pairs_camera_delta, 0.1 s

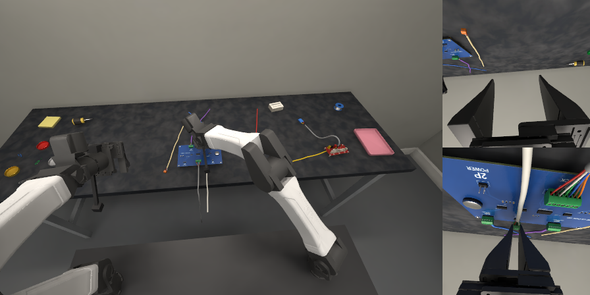R -79 -11 852, -5 -13 99, -100 8 -4, 10. L -366 64 640, -6 -20 98, -100 7 -5, 75. Head -5 52. Camera 1499, 0 -61 -79

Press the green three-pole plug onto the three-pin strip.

R: position x=+0 y=+1 z=+1 grip=-10 | L: position x=+0 y=+0 z=+0 rotation rx=+0.0 ry=+0.0 rz=+0.1
